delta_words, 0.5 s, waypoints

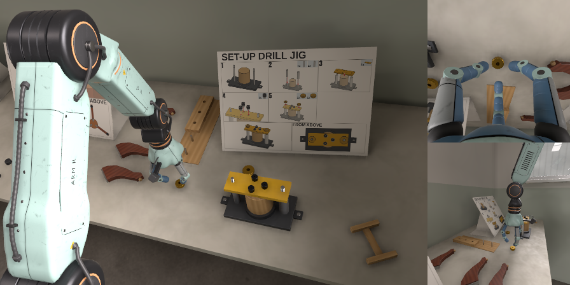R -257 849 625, 0 100 1, -73 0 68, 42, tips 0 -29 146, 25 14 146, -25 14 146. Base. Camera 904, -13 75 65, 99 17 0

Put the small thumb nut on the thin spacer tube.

R right 2 down 37 near 1 tipaway 0 open 1t500500500i500500500m499500500 B500500500
